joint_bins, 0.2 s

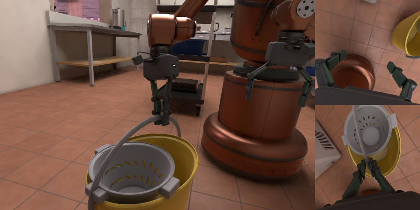R joints 12 40 -7 111 40 -79 44, 562 -394 379, 23 14 -96, -35 -91 -22, 15. L joints 40 8 -60 113 23 -114 80, 427 -65 434, 0 0 -100, 0 -100 0, 138. Torso joints 115. Camera 1070 -278 591, -92 -24 -31, -27 96 5

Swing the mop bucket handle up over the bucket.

149 120 100 120 98 104 147 70 128 128 128 128 128 128 128 255 128
